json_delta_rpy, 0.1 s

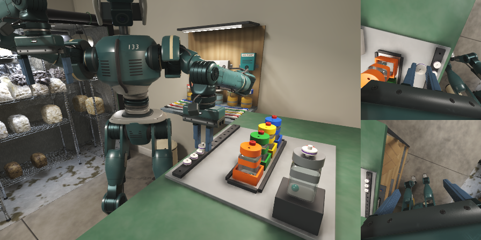R 398 -124 316, 0 0 -100, 0 -100 0, 110. L 443 326 120, 1 -1 -100, -55 -84 0, 25. Base. Camera 973 294 390, -94 -6 -34, -5 100 -3

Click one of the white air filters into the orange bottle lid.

{"left": {"position": {"x": 3.1, "y": 21.4, "z": 9.2}, "grip": 0.14}}
